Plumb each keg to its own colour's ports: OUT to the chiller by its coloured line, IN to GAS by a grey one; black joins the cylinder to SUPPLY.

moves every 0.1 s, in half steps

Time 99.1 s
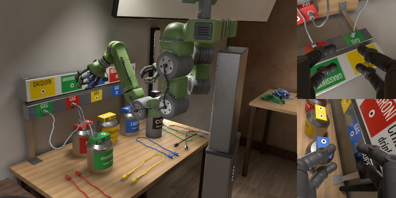C517 R501603707419552474446448566034t518475647i518525647m482525647r482475647e564593649 L423587588430571511446459427034t519525647i518475647m482475647r482525647e499604547

B478445501
B477444502
B478445502
B480448501
L499500494 B481452501
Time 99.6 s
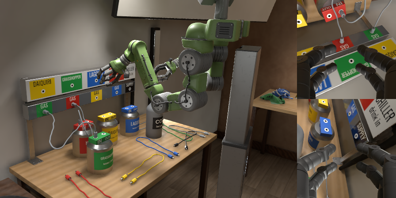C517 R524603728419552473446448566034t518475647i518525647m482525647r482475647e587593670 L446587609430571510447458426034t519525647i518475647m482475647r482525647e522604568

B483458501
B487467501
L498500492502500501500 B491476500
B494486500
L495502492
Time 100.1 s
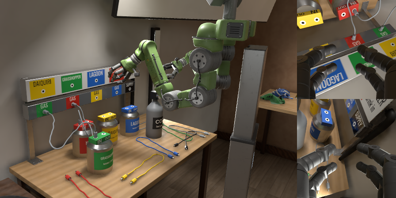C517 R535603738419552473446448566034t518475647i518525647m482525647r482475647e599594682 L457587619430570510447458426034t519525647i518475647m482475647r482525647e535604579

hold
hold
hold
hold
hold
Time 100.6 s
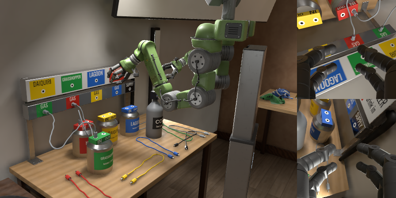C517 R534603738419552473445448566034t518475647i518525647m482525647r482475647e599593682 L456587618430571511447458426034t519525647i518475647m482475647r482525647e535604580

hold
hold
hold
R496508495501500494500 L499500494
R494524499503502488500
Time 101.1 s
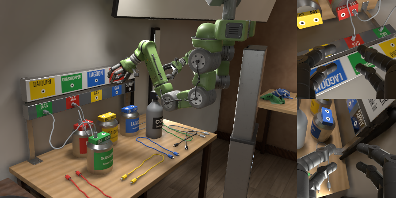C517 R534605738420554474444450566034t518475647i518525647m482525647r482475647e599593682 L457587618430571511447458426034t519525647i518475647m482475647r482525647e535604580

R492550502505504477500
R489574503509504468500
R488592504512504458500
R486604503515506450500
R486610503515506446500
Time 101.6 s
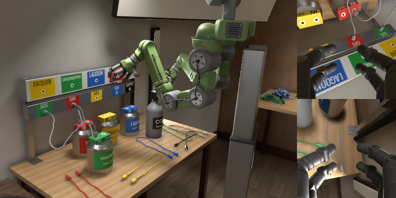C517 R531629740444581483431466564034t518475647i518525647m482525647r482475647e594598681 L457587618430570510447458426034t519525647i518475647m482475647r482525647e535604580

R485610505515504446500
R487612506517502447500
R487614506517502447500
R485612505517502447500
R486610503518500452500
